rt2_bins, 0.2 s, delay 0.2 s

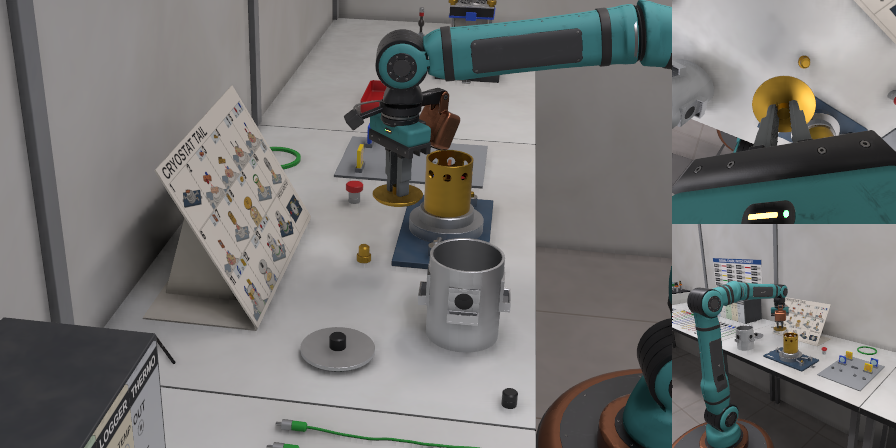R 579 -127 153, 0 0 -100, 41 -91 0, 17. Camera 953 1374 827, -16 -89 -44, -99 17 1

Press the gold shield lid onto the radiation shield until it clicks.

0 102 104 141 128 128 128 255
